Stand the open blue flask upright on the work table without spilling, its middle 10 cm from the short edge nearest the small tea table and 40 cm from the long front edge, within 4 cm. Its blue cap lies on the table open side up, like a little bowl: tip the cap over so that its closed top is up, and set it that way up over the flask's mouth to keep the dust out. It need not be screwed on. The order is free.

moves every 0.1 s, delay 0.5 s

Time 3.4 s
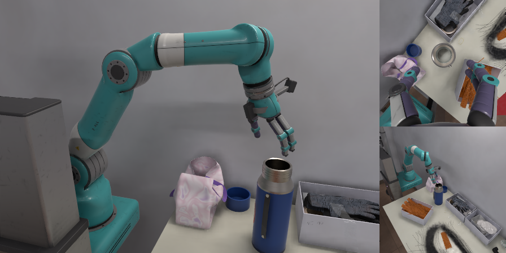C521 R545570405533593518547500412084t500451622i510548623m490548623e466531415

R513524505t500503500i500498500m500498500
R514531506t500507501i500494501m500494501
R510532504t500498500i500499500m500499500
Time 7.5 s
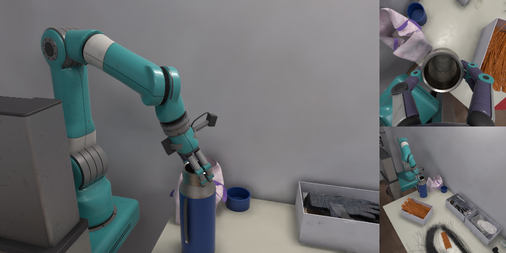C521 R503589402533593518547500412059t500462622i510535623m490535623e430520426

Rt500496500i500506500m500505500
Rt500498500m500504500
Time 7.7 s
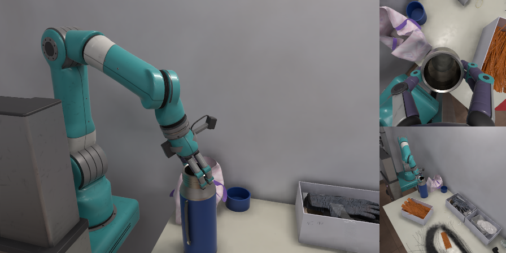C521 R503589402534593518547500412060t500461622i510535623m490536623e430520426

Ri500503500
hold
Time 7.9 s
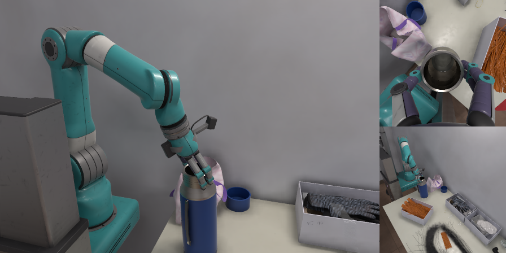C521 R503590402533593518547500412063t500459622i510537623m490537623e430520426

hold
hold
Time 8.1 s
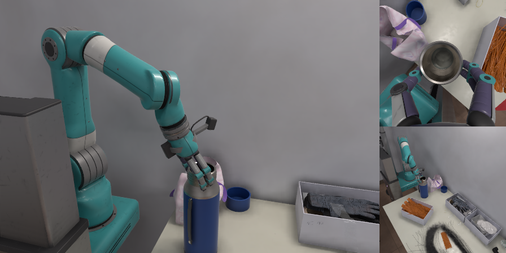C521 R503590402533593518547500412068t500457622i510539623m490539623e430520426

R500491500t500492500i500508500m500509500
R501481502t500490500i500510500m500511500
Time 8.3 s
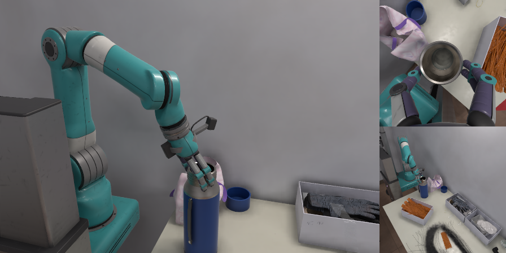C521 R503590402533593518547500412072t500456622i510542623m490542623e430520426

R506473507500500501500
R514471515501500502500
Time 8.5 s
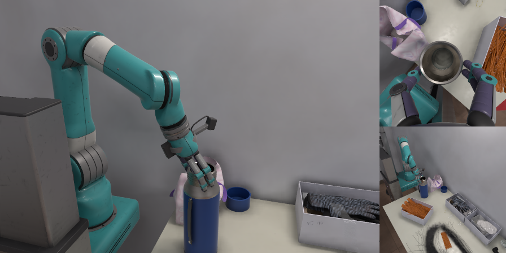C521 R503590402533593518547500412072t500456622i510543623m490542623e430520426

R527480529501500504500
R538493540502500505500
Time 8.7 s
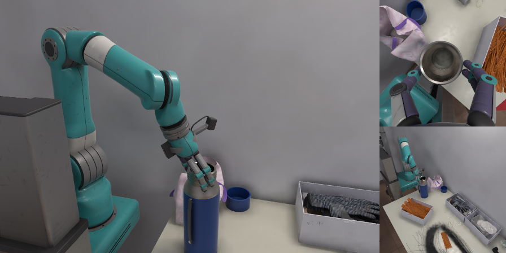C521 R503589402533593518547500412072t500456622i510543623m490542624e430520426

R544503546502500506500
R544509547503500506500
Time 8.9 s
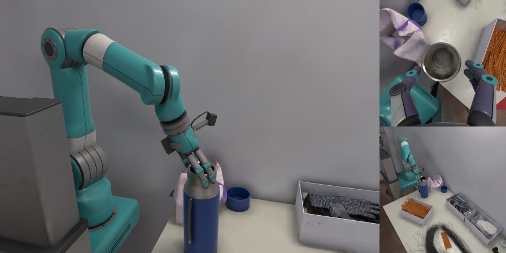C521 R503585403533593518547500412087t500449623i510550624m490550624e429520426

R542515546503501505500
R539522545502501504500
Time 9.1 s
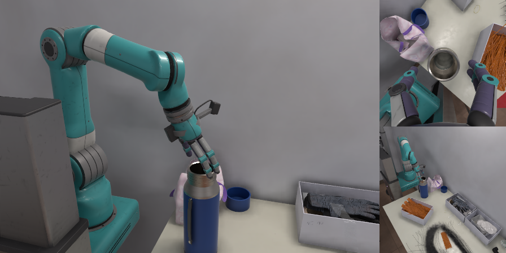C521 R507579406531593518547501412091t500447622i510552624m490553624e432520425

R535531542502500504500
R530540538502500503500
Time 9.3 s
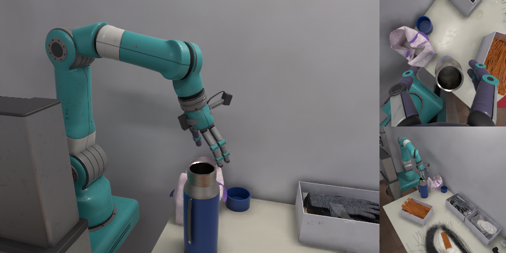C521 R515578415527594519547504412092t500446622i510552623m490553624e440521424

R522549531502500502500
R514554524502500501500
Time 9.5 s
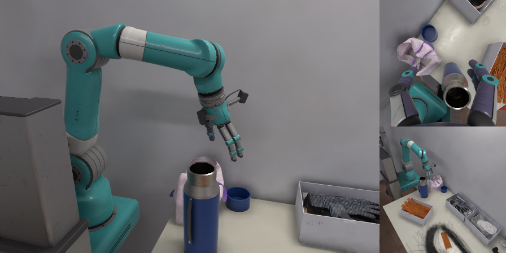C521 R524580425522595520546508412092t500446622i510552623m490553624e449523424

R507553516
R502548510501500500500
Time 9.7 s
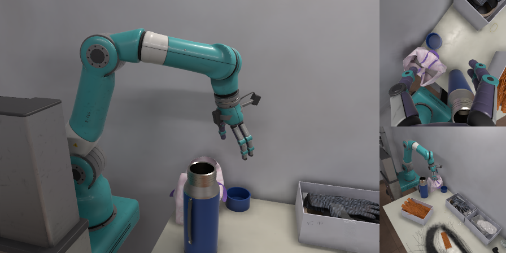C521 R532585434519596521546510411092t500446622i510552623m490553624e458526426

R498536505
R498524502
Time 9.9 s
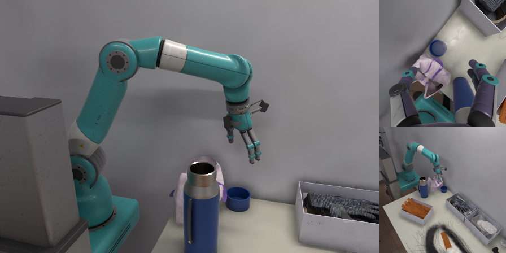C521 R538594441517596522545512412092t500446622i510552623m490553624e465530428

R499512500
R499505500
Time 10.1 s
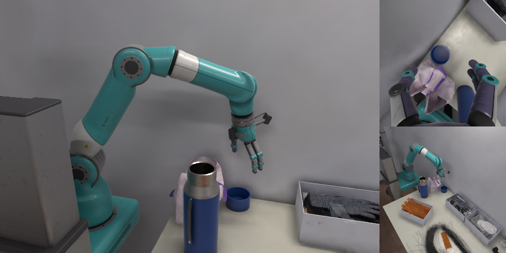C521 R541605446515596523545513412092t500446622i510552623m490553624e470532429

hold
hold
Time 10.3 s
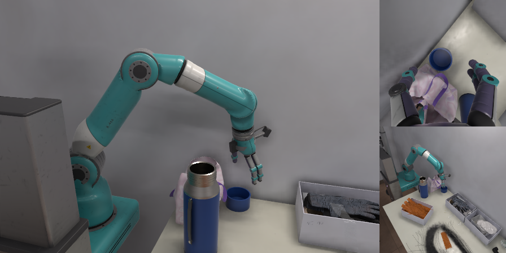C521 R541614448515596523545514412092t500446622i510552623m490553624e472534430

hold
R498507503
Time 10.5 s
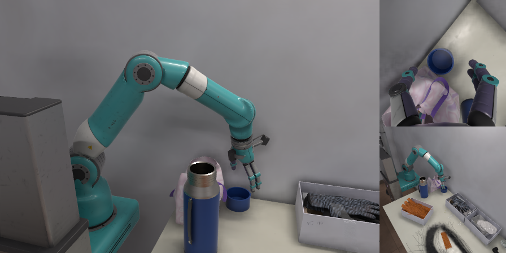C521 R540618448515596523545514412092t500446622i510552623m490553624e473535430

R496514506499501501500
R494524508
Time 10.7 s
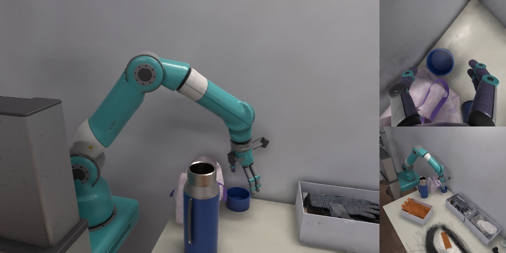C521 R540619448515596523545514412092t500446622i510552623m490553624e473535430

R494530509500501501500t500503500i500498500m500497500
R495531506500501501500t500506501i500497501
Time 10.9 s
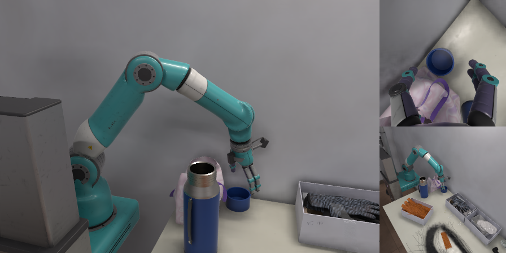C521 R540619448515596523545514412092t500446622i510552623m490553624e473535430

R498527503t500504500i500498500m500498500
R499521500t500501500
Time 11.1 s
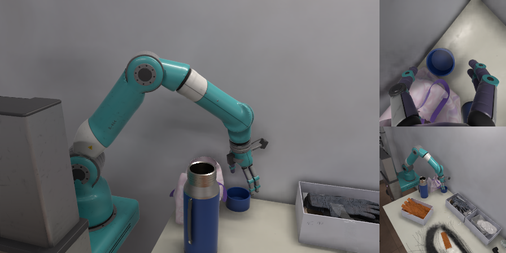C521 R539622449515596523545514412092t500446622i510552623m490553624e474535431

R500514500t500507501i500494501m500494501
R500507500t500499500i500501500m500499500
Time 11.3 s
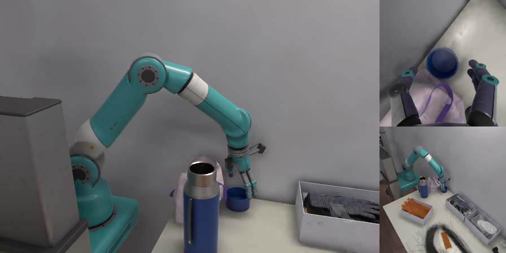C521 R538628451514596522544514411091t500447622i510552623m490552624e476537432

R500502500t500506500i500495500m500494500
Rt500498499i500500499m500500499
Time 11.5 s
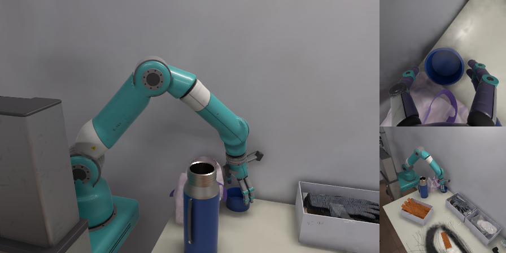C521 R538634452514597522544514411086t500450623i510550624m490550624e478539433

Rt500503500i500498500m500498500
R500500500t500499499i500499499m500499499
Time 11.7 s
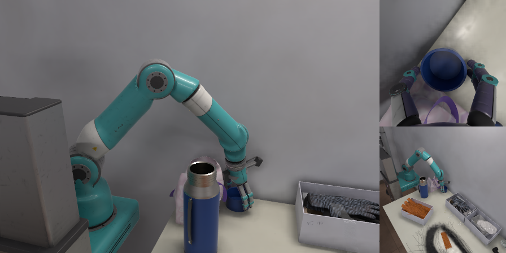C521 R538637452514597522544514411084t500451623i510549624m490550624e480540433

Rt500503500i500497500m500496500
Ri500497500m500496500
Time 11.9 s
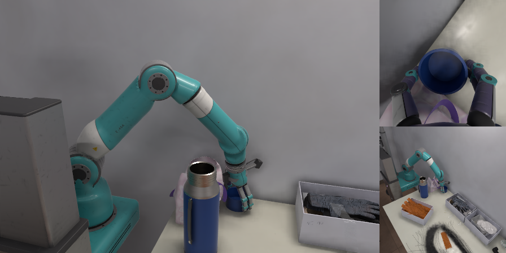C521 R538638452514597522544514411079t500454623i510547624m490546624e480540433

Rt500504500i500496500m500495500
Rt500499500i500496500m500500499
Rm500501500
Rt500506500m500495500
Rt500516500i500492500m500488501
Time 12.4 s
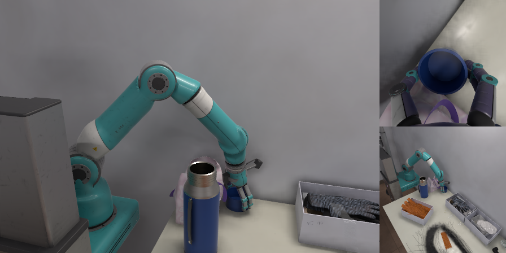C521 R538638452514596522544514411075t500454622i510543623m490544623e480540433

Rt500522499i500486500m500484500
Rm500484500
Rt500520498i500484499m500483499
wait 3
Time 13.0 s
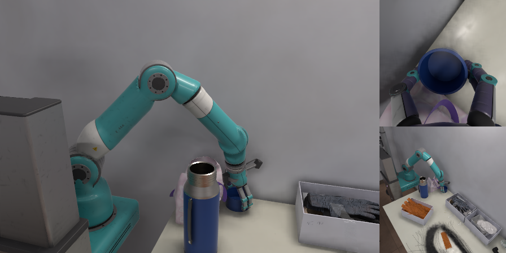C521 R538638452514597522544514411071t500457622i510543623m490543623e480540433

R502492498
R503481496
R504467493
R504457490
R502447487
R500441484
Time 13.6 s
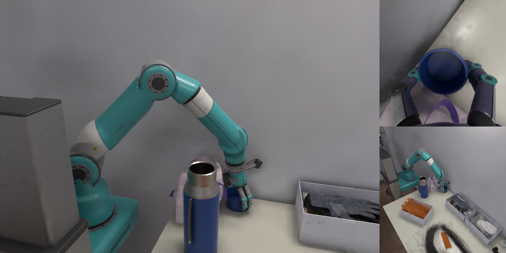C521 R538638452514597522544514411071t500457622i510542623m490543623e479540433

R497439482500499500500
R494439480500498500500
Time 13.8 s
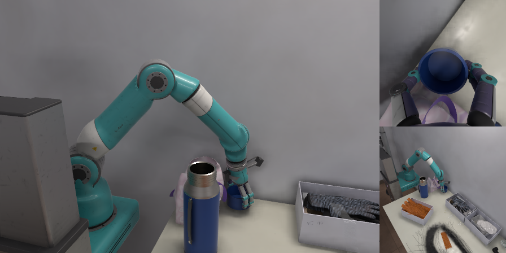C521 R538633450514596522544514411071t500457622i510543623m490543623e477538432

R490441477500496501500
R486444473500494501500
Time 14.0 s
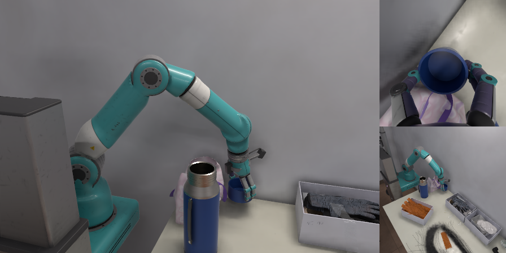C521 R539623448514596522544514411071t500457622i510543623m490543623e473535430

R480449468500491501500
R475455464500488500500
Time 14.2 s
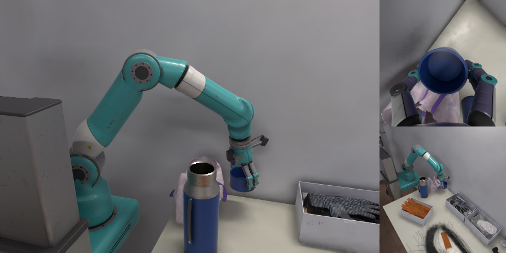C521 R539610445515596522544514411071t500457622i510543623m490543623e468531428

R470465461499484500500
R466476460499482501500
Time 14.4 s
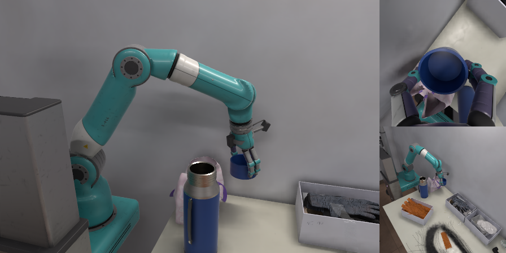C521 R537598440515596523545514412071t500457622i510543623m490543623e464529426

R465486461500481501500
R465493463500481501500
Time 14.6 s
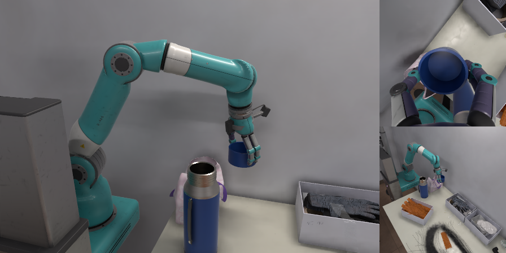C521 R534586434513596523549514414071t500457622i510543623m490543623e460527424

R468499467500482501500
R473503472499485501500
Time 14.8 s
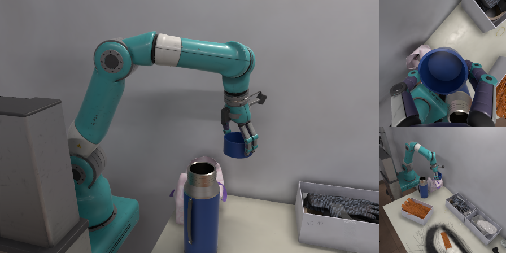C521 R528577427512596524557514419071t500457622i510543623m490543623e455525422

R482508480499489501500
R490510488499493501500
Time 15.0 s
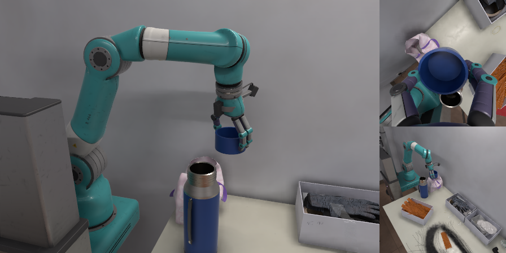C521 R521573419508596525567513427071t500457622i510543623m490543623e452524420

R495508495
R498504498
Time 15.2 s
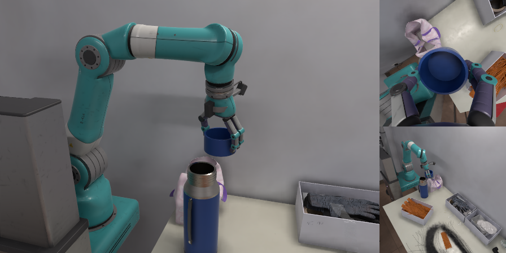C521 R513572411505596526576513437071t500457622i510543623m490543623e448523419

hold
hold
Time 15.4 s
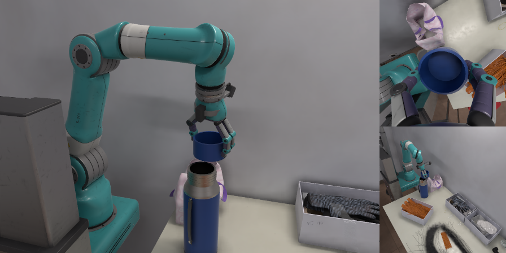C521 R508573406503596526582513444071t500457622i510543623m490543623e447523418

hold
R499505500
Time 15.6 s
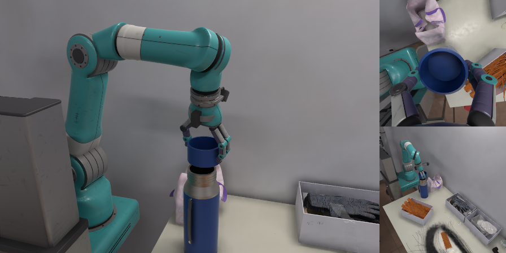C521 R507575404501596526584513448071t500457622i510543623m490543623e447523418

R499509500
R499508500
